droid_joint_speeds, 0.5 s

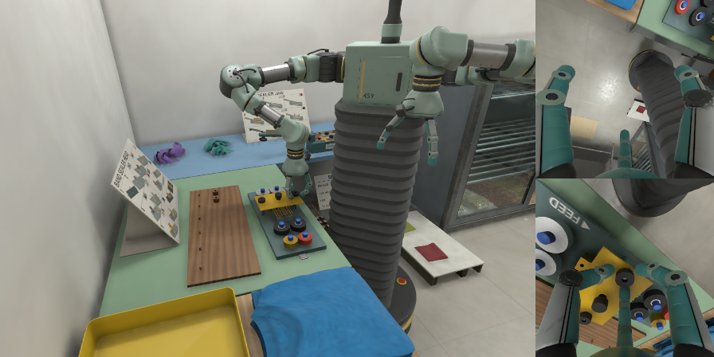R joints 91 48 -137 134 -144 68 -151, 308 -248 85, 0 0 -100, 66 75 0, 35, tips 0 -25 146, 22 13 146, -22 12 146. L joints 100 33 -84 113 -119 120 -50, 435 123 361, 0 0 -100, 0 -100 0, 142, tips 0 82 147, 71 -41 147, -71 -41 147. Torso joints 496. Base. Camera 1268 94 674, -80 -38 -46, -41 91 -4

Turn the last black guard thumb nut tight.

[0.00, 0.01, 0.01, 0.00, 0.01, 0.01, 0.03, 0.82, 0.000, 0.007, 0.000, -0.008, -0.004, 0.000, 0.007, -0.004, 0.000, 0.00, 0.00, 0.00, 0.00, 0.00, 0.00, 0.00, 0.00, 0.000, 0.000, 0.000, 0.000, 0.000, 0.000, 0.000, 0.000, 0.000, 0.000, 0.000, 0.000, 0.000]
